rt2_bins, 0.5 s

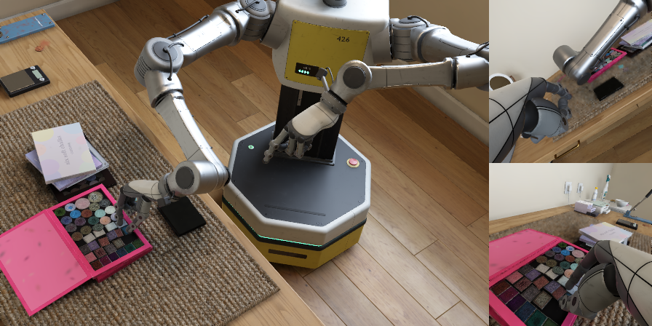R 765 -423 41, 35 -27 -89, -49 -87 8, 4, tips 16 36 135, 17 65 135, 6 47 81, -11 43 72. L 595 -61 184, 12 -12 -99, -71 68 -17, 0, tips 27 -85 102, 31 -119 131, 6 -44 71, -10 -41 63. Camera 1711 -99 1319, -68 -4 -73, -14 99 8

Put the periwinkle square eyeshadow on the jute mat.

0 133 120 131 142 130 109 247 128 128 128 128 128 128 128 128 128 128 128 128 128 128 128 128 128 128 255 128 128 128 128 128 128 128 128 128 128 128 128
